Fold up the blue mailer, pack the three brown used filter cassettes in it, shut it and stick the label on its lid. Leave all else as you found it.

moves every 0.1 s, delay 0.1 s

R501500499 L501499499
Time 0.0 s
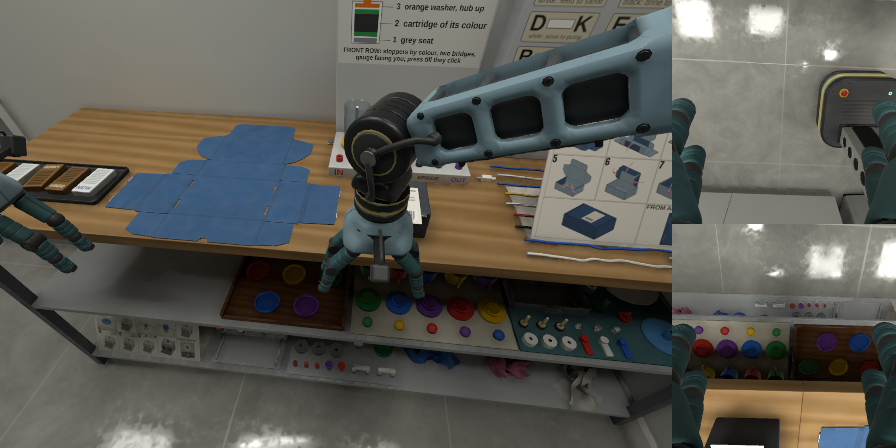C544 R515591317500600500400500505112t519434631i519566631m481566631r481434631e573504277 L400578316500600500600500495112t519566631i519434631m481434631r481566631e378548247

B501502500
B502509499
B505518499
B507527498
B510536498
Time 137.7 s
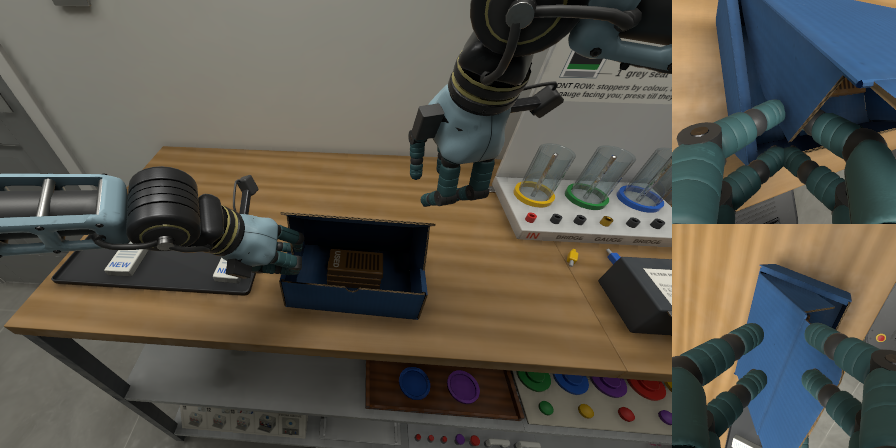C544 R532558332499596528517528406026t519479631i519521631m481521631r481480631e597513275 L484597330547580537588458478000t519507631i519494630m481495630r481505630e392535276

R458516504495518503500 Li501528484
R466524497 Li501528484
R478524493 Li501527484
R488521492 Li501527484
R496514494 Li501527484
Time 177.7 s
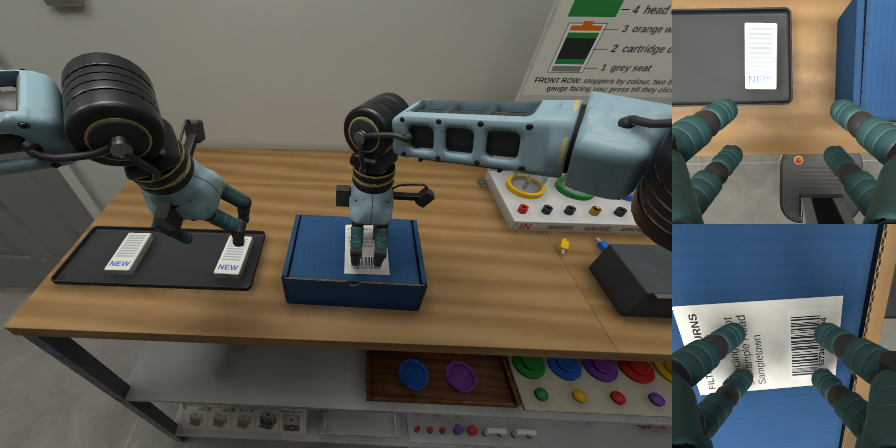C544 R516600340500600495494495400054t519461632i519531631m481531631r481463632e573532294 L458579329502594534600500495060t519538631i519462631m481462631r481538631e393524270

R533463482508500500500t500503499r500501499
R551467474512500499500t500510500r500508500e556470468
R564472469514500499500r500508500
R570475467515500499500
R571476466516500499500t500502500
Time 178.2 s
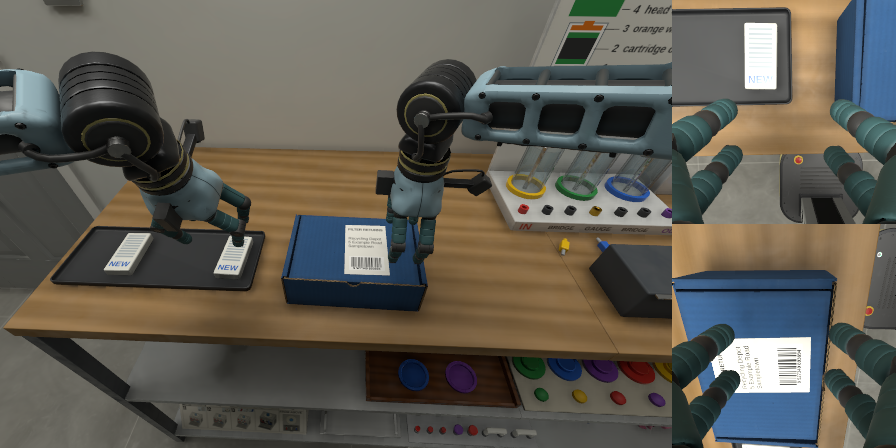C544 R532587333500600509495509401061t519461631i519538631m481538631r481460631e589522285 L458579329502594534600500495060t519538631i519462631m481462631r481538631e393524269

R569477466516500499500
R562479469514500498500
R551483474511500498500
R534489483507500498500
hold
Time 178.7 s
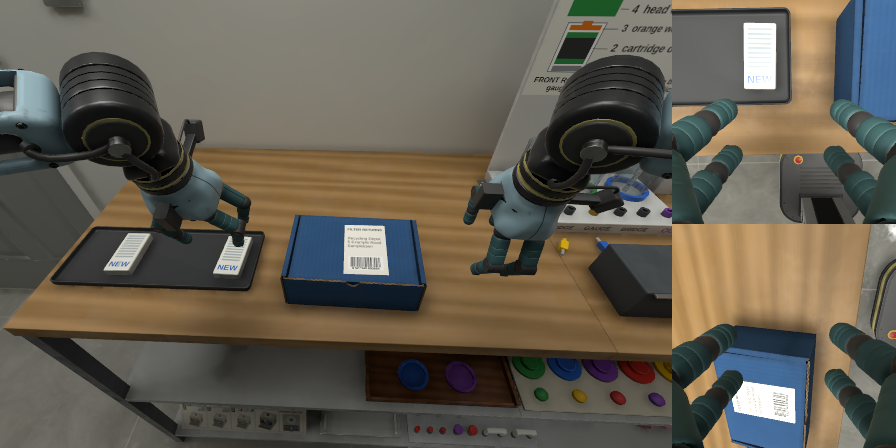C544 R556578323501596529495529405060t519462631i519538631m481538631r481462631e615522262 L458579329502594534600500495060t519538631i519462631m481462631r481538631e392524270

R507498496501500499500
R501500498
hold
hold
hold
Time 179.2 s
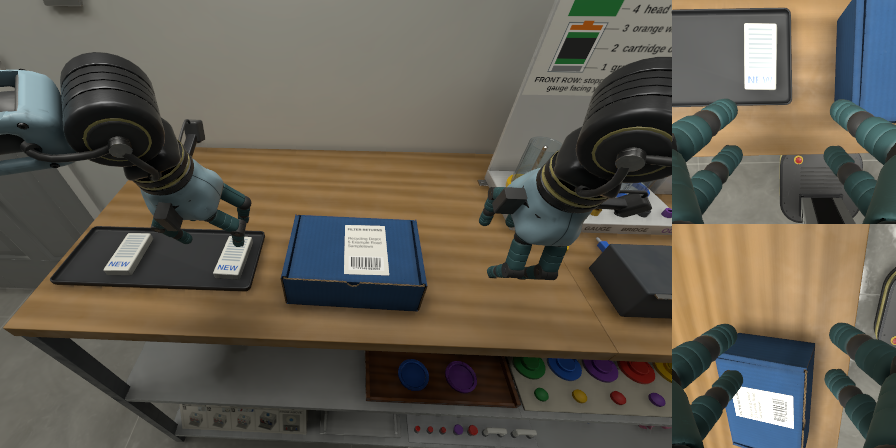C544 R559578321502595531495531405060t519462631i519538631m481538631r481462631e619524258 L458579329502594534600500495060t519538631i519462631m481462631r481538631e392524269

hold
hold
hold
L500500499
hold
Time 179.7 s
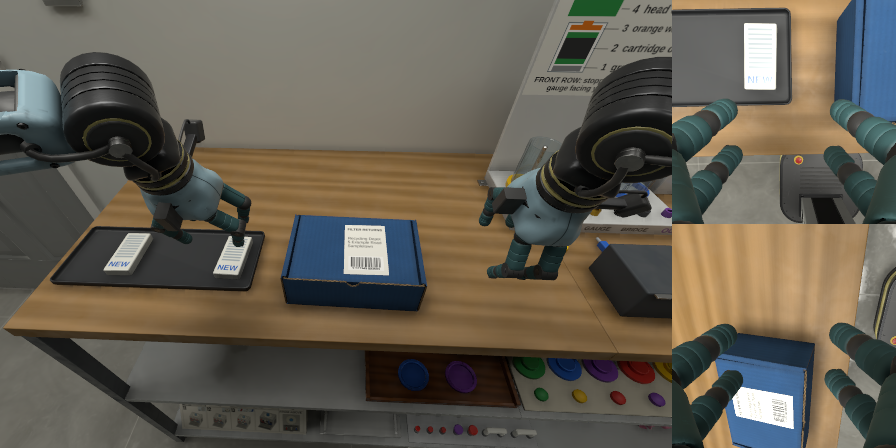C544 R559578321502595531495531405060t519462631i519538631m481538631r481462631e619524258 L458579329502594534600500495060t519538631i519462631m481462631r481538631e392524269

done
